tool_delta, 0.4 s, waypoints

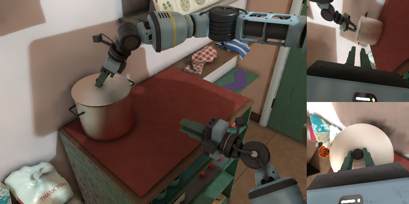R -215 490 784, -59 81 4, 7 0 100, 31. L 71 518 560, -81 1 59, 1 100 -1, 16. Base. Camera 699, -3 60 80, 100 4 0

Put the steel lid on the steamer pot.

R496500498500500500469 L500500500
